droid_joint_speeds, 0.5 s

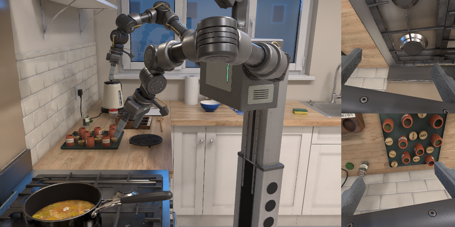R joints -23 128 16 106 -59 18 141, 486 -532 1260, 22 -9 -97, 23 97 -4, 110. L joints 108 33 -111 115 -49 -9 126, 557 124 1163, 35 -35 -87, 71 71 0, 110. Torso joints 898. Base. Camera 785 1142 1496, -35 -90 -26, -93 36 1

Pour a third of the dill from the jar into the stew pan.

[0.65, -0.29, -0.71, -0.13, 0.16, -0.35, -0.09, 0.00, 0.00, 0.00, 0.00, 0.00, 0.00, 0.00, 0.00, 0.00, 0.001, 0.000, 0.000, 0.000]
